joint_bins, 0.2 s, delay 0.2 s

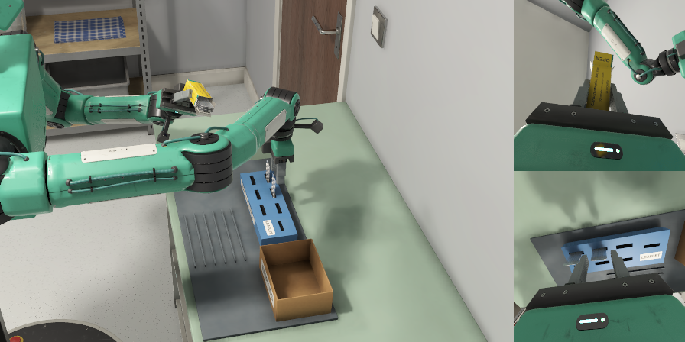R joints 91 1 -104 59 -82 77 55, 691 61 111, 1 2 -100, 2 -100 -2, 44. L joints 8 39 -22 122 -4 28 87, 503 142 307, 37 -71 59, 90 13 -41, 36. Torso joints 675. Base. Camera 352 -1312 1214, 16 77 -61, 98 -19 2

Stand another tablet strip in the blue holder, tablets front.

130 161 141 177 120 97 115 101 128 128 128 128 128 128 128 72 128 128 128 128
